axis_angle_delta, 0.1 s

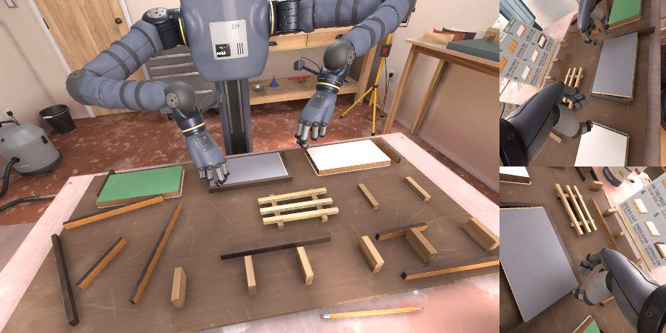R 514 -103 69, -19 -12 -97, 82 53 -22, 31, tips 15 24 124, 24 70 125, 6 70 125, -10 40 66, -21 39 60. L 474 180 119, -7 8 -99, -67 74 11, 31, tips 15 -24 125, 24 -70 125, 6 -70 126, -10 -40 66, -22 -39 60. Base. Camera 1009 -45 482, -78 7 -63, 14 99 -6

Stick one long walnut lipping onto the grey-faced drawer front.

right position: -0.3 -0.2 -0.2; rotation: 0.21 -0.28 0.94 9.1; gripper: 3.1; thumb: 0.0 0.0 0.0; index: 0.0 0.0 0.0; middle: 0.0 -0.1 0.0; ring: 0.0 0.0 0.0; little: 0.0 0.0 -0.1
left position: 0.8 -3.6 -0.6; rotation: 0.25 0.27 0.93 9.7; gripper: 3.1; thumb: 0.0 0.0 0.0; index: 0.0 0.0 0.0; middle: 0.0 0.0 0.0; ring: 0.0 0.0 -0.1; little: 0.0 0.0 0.0
base: 0.0 0.0 0.0
